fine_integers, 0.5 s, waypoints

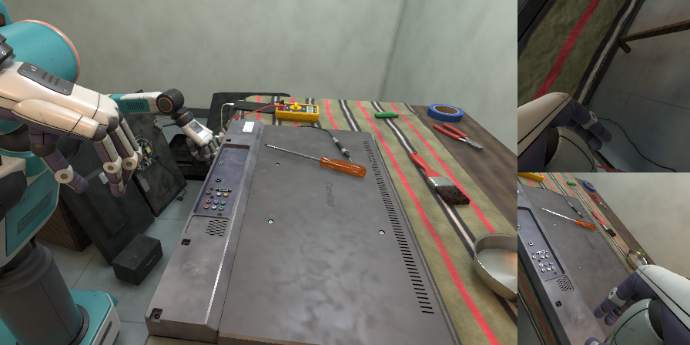R 449 -211 985, 0 0 -100, 91 42 0, 24, tips 15 28 122, 21 67 123, 4 68 123, -13 68 119, -27 69 108. L 396 440 617, 7 14 -99, -90 43 -1, 33, tips 15 -23 122, 21 -72 123, 4 -72 123, -13 -72 119, -27 -74 108. Camera 647 -491 1193, -5 83 -55, 100 8 3
44914,-21081,98469,16859,26479,-16,2417,1517,2790,12180,2141,6661,12334,400,6752,12309,-1289,6771,11935,-2722,6929,10753,39646,44021,61679,-16086,25358,1197,3348,1529,-2350,12182,2103,-7219,12329,399,-7177,12310,-1272,-7230,11911,-2742,-7394,10773

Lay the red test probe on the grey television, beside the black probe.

44921,-21084,98478,16858,26481,-13,2390,1443,2797,12180,2141,6675,12304,405,6741,12308,-1291,6766,11933,-2717,6946,10753,42366,44289,42633,-13535,21571,4424,3362,1539,-2392,12173,2104,-7296,12281,402,-7181,12307,-1269,-7235,11908,-2750,-7394,10807
